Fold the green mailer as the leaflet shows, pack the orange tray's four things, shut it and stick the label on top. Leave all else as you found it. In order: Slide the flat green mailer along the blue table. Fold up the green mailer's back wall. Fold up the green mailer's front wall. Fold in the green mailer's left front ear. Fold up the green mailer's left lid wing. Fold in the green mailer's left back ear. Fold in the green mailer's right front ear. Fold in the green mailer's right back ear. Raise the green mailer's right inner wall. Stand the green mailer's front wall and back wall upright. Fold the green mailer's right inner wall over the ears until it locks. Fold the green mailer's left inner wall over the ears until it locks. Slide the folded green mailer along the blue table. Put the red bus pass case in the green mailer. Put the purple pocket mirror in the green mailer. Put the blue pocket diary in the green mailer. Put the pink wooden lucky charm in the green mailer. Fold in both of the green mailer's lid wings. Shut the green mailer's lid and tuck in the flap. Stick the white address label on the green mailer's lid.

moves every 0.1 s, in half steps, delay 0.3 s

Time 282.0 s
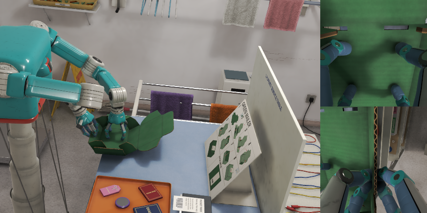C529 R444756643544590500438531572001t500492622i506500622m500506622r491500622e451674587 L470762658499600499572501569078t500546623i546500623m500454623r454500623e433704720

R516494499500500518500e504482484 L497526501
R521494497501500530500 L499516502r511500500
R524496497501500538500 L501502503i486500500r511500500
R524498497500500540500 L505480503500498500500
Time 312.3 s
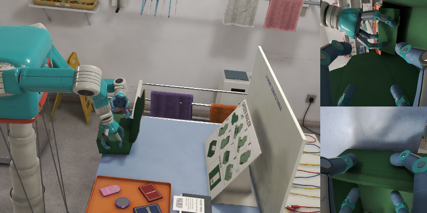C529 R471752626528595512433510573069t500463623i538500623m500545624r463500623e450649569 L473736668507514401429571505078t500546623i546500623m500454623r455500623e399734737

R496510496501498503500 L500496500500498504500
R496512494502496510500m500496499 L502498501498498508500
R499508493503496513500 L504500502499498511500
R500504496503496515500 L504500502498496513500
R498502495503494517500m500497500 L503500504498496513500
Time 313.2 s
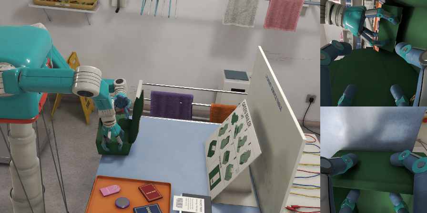C529 R470754625513598517428497570066t500463623i538500623m500543623r463500623e450650567 L474737668508513401421561502078t500546623i546500623m500454623r455500623e399734737

R498500499504496513500 L479510501500506509500r496500501
R498498499503498508500 L479510501500506509500r494500501
Rm500499500 L482510500r493500501
Rm500501500 L482510500500502504500r493500500
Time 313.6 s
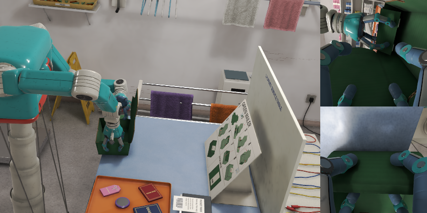C529 R470755625501598520427487567064t500463623i538500623m500540623r462500623e450653564 L472738669504514401419559504078t500546623i546500623m500454623r459500623e399734737

L485512499500502500500r492500500
L487514500501502494500r491500499
Rr502500500 L487516500501500489500r490500499
Rm500498500 L487516500502500487500r489500499
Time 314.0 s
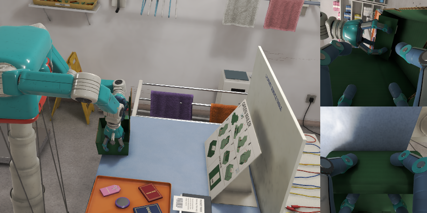C529 R470754625500598521426486566063t500463623i538500623m500540623r461500623e450653564 L469738669503513401419559506078t500546623i546500623m500454623r459500624e397734738

L487516500501500489500r488500499
L491516500500500491500t500501500r488500499
Rm500498500r502500500 L496518500500500496500r489500499
Rr502500500 L499518502501500498500t500506500r489500499
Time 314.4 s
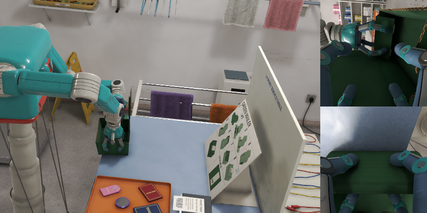C529 R470754625500598521426486566063t500463623i538500623m500539623r461500623e450653564 L468739668504514401426567506075t500543623i546500623m500454623r457500623e395735738

Rm500498500 Lt500508501r488500499
L502518501500500500500t500510501
L504518502500500500500t500511501r487500499
Lt500511500
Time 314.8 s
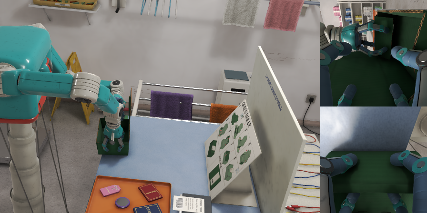C529 R470754625500598521426486566062t500463623i538500623m500538623r462500623e450653564 L467739668505514401429570506072t500540623i546500623m500454623r457500623e395735737

Lt500511499r485500498
Lt500511499r484500498
Lt500511499
Rt500499500 Lt500512499r483500498
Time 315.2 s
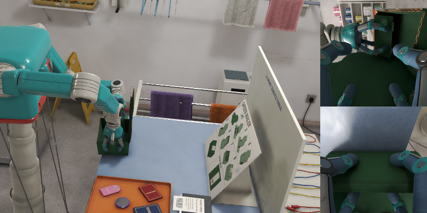C529 R470754625500598521426486566062t500463623i538500623m500538623r463500623e450653564 L468739668505513401430571506075t500543624i546500623m500454623r458500623e395735737

Lr483500498
L496522503t500512499r482500498
Rr500500501
R502500501497500501500r499500500 L499524502502500501500t500512499r482500498
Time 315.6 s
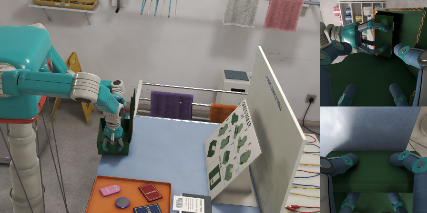C529 R470754625500598521426486566062t500462623i538500623m500538623r463500623e450653564 L468739668505513401430571506076t500544623i546500623m500454623r457500623e396735737

R504500502493498501500t500501500
R504500502487498500500e504490531 L498526504500500500500r481500498
R505502503480498499500 L498526504
R505504503478498500500 L498528504t500512499r480500497
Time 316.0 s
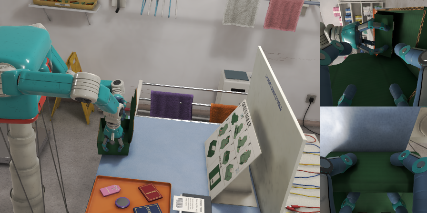C529 R470755625499598518426487566062t500462623i538500623m500538623r463500623e450654565 L469739668505514401431572507077t500545623i546500623m500454623r457500623e396735737

R505506503479500501500i499500500m500499499r501500500 L498528504501500503500
R504506500485500499500i495500500m500499500r505500500 Lr480500497
R503508499 Lr479500497
R503510499i495500500m500500501r501500500
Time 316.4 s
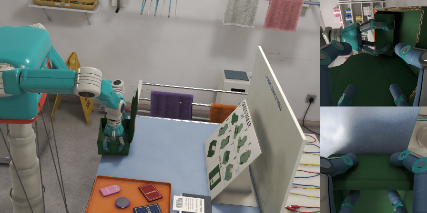C529 R470756625499600504425497566062t500462623i538500623m500538623r462500623e451652574 L469739668505514401432573507077t500545623i546500623m500454623r457500623e396735737

R501510498t500501500i499500500m500499500r501500500 Lt500513500r479500497
R502508496t500507499i491500498m500491498r509500498 Lr479500497
R502506496 L495526502r479500497
R504502497
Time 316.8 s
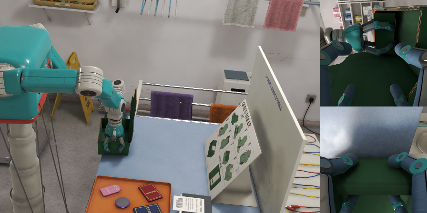C529 R470757624500600501425499566061t500463623i534500623m500537624r464500623e452654576 L469739668505514401432573507077t500545623i546500623m500454623r456500623e396735737

R504500497t500506499i491500498m500491499r510500498 Lr479500497
R504498497t500507498i490500497m500491498r510500497
R504498497t500507498i489500497m500490498r511500497
R505498498t500507498i488500496m500490497r511500497
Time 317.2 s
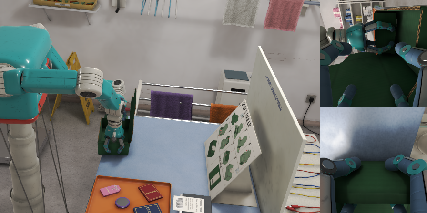C529 R471758624500600501425499566046t500470622i528500622m500529622r471500622e452654575 L469739668505514401432573507078t500546624i546500623m500454623r455500623e396735737

R505498498t500507498i488500496m500491497r510500497
R504498497t500507498i487500495m500492497r510500497 Lt500511498
R503498499t500508498i487500495m500493498r509500497
R503498499t500507498i486500495m500492498r509500497
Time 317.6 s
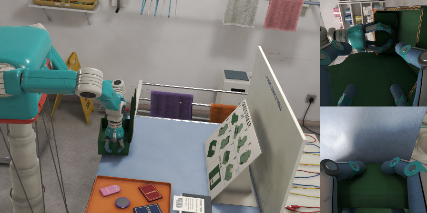C529 R471758623500600501425499566029t500477621i522500621m500520620r481500620e452654575 L469739668505514401432573507078t500546624i546500623m500454623r455500624e396735737

R504498500t500507498i486500495m500492498r510500497
Rt500508498i485500494m500491497r511500496
Rt500508497i484500492m500489495r513500494
Rt500509497i483500491m501489495r513500493
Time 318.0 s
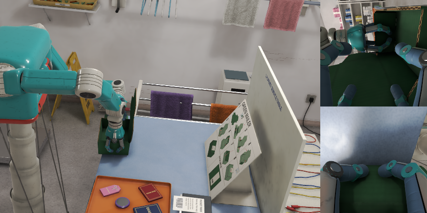C529 R471758622500600501425499566019t500483620i516500620m500515619r485500619e452654574 L469739668505514401432573507078t500546623i546500623m500454623r454500624e396735737

Rt500509496i482499490m501489494r514499492
Ri481499490m501488494r514499492
Rt500509495i480499489m501487493r515499491
Rt500510494i479499488m501487492r516499490 Lt500512500
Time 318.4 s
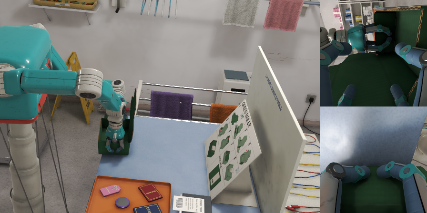C529 R472759622500600501425500566014t500485620i515500620m500513619r488500619e452654574 L469739668505514401432573507078t500546623i546500623m500454623r455500624e396735737

Ri479499486m501486491r517499489
Rt500511494i478499486m501485491r518499489 Lr480500496
R502498505500500500500t500511494i477499485m501484490r519499488
Ri477499484m501484490r519499487
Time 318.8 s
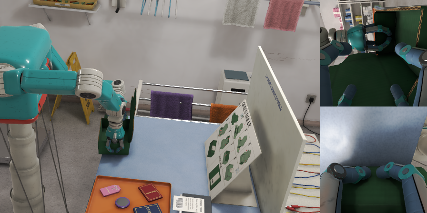C529 R472759622500600500425500566012t500486619i514500620m500512619r488500619e452654574 L469739668505514401432573507078t500546623i546500623m500454623r455500624e396735737

Ri477499484m501484490r519499487
R500498504i477499484m501484490r518499487
Ri477499484m501484490r518499487
Ri478499485m501485491r518499488 Lt500511499
Rt500505497i488500494m501493496r509500495
Rt500501500i499500500m500499500r501500500
Rt500501500i499500500m500499500r501500500 Lr479500497
R500498504500500496500t500501500i499500500m500499500r501500500
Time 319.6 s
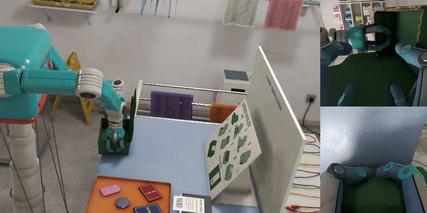C529 R472759622500600500425500566012t500486619i514500620m500512619r489500619e452654574 L469739668505514401432573507078t500546623i546500623m500454623r455500623e396735737

R503498504501500489500i498500499
R505498503501500480500r502500499 Lt500511498
R506498501501498471500t500503498r502500498e498480508
R506498501501498467500i497500499m500498499r503500498
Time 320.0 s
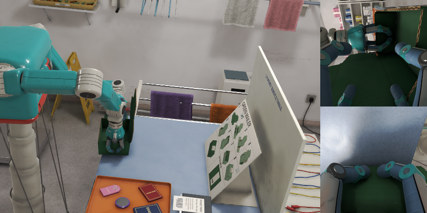C529 R472759622502600500425502567015t500484621i516500621m500513620r487500621e452653575 L469739668505514401432573507078t500546623i546500623m500454623r454500623e396735737

R507498499502500465500i497500499m500497498
R509498500502500465500t500500499i502500501m500502501r498500501 Lr480500497
R511498501502500465500t500503499i493500497m500495498r507500497 Lt500511500
R511498501503500463500t500510496i482500491m500484492r518500490
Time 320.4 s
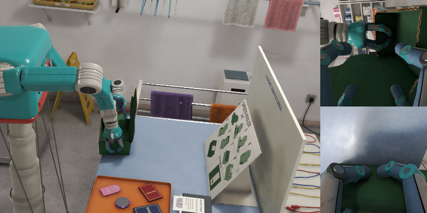C529 R473759622523597501427516566015t500485620i516500621m500513620r487500620e451650577 L469739668505514401433574507078t500546622i546500623m500454623r454500623e396735737

R512498499503500463500t500509496i482500490m500483491 Lt500511500r481500497
R513498500503500463500i484500491m500486492
R513498500502502465500t500509494i482500489m500483490r519500487 Lr482500497
R513498502504502466500t500511493i479500487m500481488r522500484
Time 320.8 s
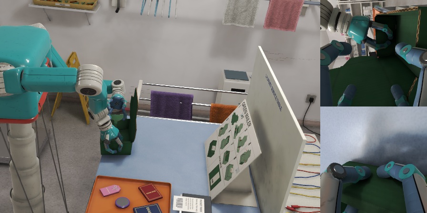C529 R475758622547588503433533566011t500487620i514500620m500512619r488500621e452655576 L469739668505514401433574507078t500546623i546500623m500454623r453500624e396735737

R511498501503500472500t500513492i477500485m500479486r525500481 Lr483500497
R509496500501500480500r524500482
R507496499500502487500i476500484r524500483 Lt500509499r484500497
R507498499 Lt500496499i492500499m500508499r502500499
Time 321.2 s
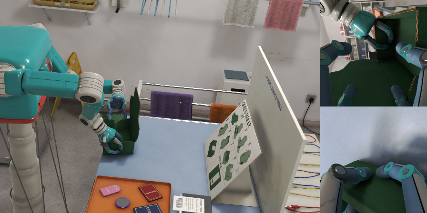C529 R477758622566575505442547567010t500487620i514500620m500511619r487500621e452662576 L469739669505514401433574507079t500547623i546500623m500454623r453500624e396735737

Lt500487498i482500497m500518497r516500497
Lt500479497i472500494m500527494r526500494
Lt500487498i484500497m500516497r514500497
Lt500497500i498500500m500502500r498500501
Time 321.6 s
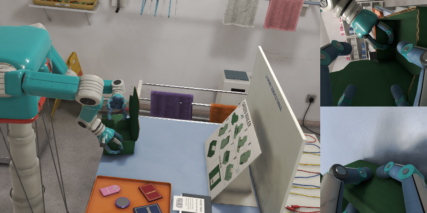C529 R478758623569573505443549567010t500487620i514500620m500511619r488500621e452662576 L469739669506514401433574507075t500546623i543500623m500457623r458500623e396735737

R505500498502504492500 Lt500514502i521500504m500480504r472500505
Lt500520503i522500504m500478504r467500504
Lt500523502m500483502r470500501
Lt500522501r478500499
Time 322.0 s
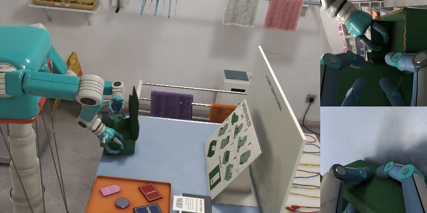C529 R478757623570571506444550566010t500488620i514500620m500511619r487500621e452662576 L469742669505514401432573507041t500529620i526500620m500474620r476500620e396735737

Lt500521500
Lt500520500r493500499
Lt500520499r499500500
Lt500520498r503500500
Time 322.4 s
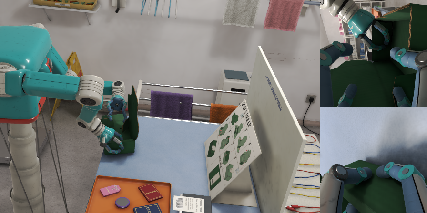C529 R478757623571570506444550566010t500488620i514500620m500511619r487500621e452662576 L469741669505514401431572507071t500540623i545500623m500455623r444500623e396735737

Lr505500501
Lt500519498r507500501
Lr508500501
Lt500518498r508500500
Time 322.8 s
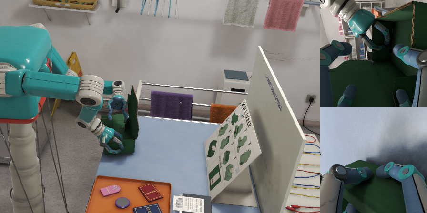C529 R478757623571570506444550566010t500488620i514500620m500511619r487500621e452662576 L470740669505514401431572507076t500544623i546500623m500454623r443500622e397735737

Lr507500500
Lr506500500
hold
Lr503500500
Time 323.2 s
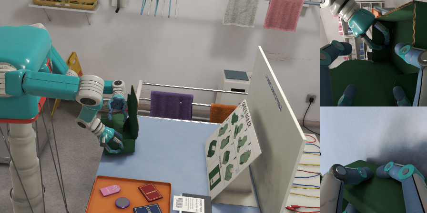C529 R478757623571570506444550566010t500488620i514500620m500511619r487500621e452662576 L470740669505514401430571507077t500545623i546500623m500454623r451500623e397734737

hold
Lt500518498
hold
L491516495t500504500i497500500m500504500r504500500
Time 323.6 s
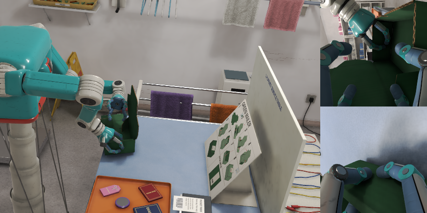C529 R478757623571570506444550566010t500488620i514500620m500511619r487500621e452662576 L470740669505514401430571507078t500545623i546500623m500454623r456500623e397734737

L491510495t500491499i485500498m500515498r515500498
L488500496t500482496i474500494m500526494r524500494
L490484497500502496500t500485497r520500495
R501504498501508498500 L492470498505508489500t500496499i492500499m500507499r505500499
